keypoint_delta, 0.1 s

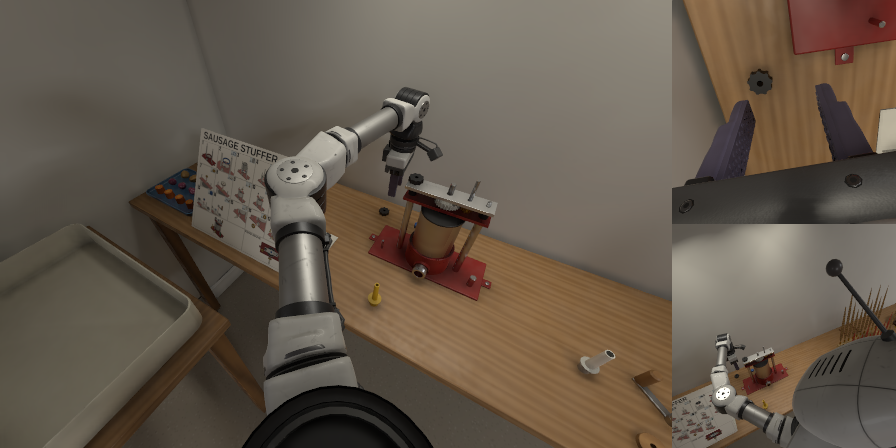R 167 467 619, 0 100 -1, -44 -1 -90, 48. Base. Camera 615, 0 70 71, 100 0 0

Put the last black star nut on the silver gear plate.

R496546525484500505516500495 B500500500
